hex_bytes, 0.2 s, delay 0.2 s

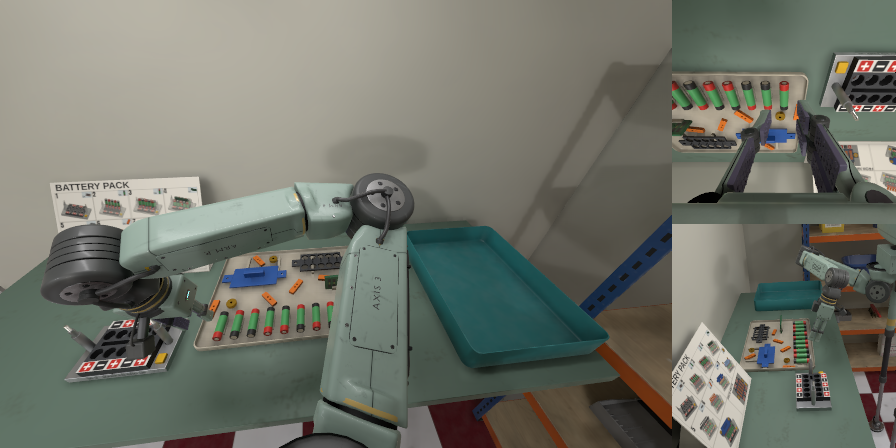R -284 419 268, -4 94 34, -99 0 -11, 32. Base. Camera 560, 0 58 81, 100 0 0

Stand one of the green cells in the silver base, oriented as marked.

8067809168117A77F6C60800800800
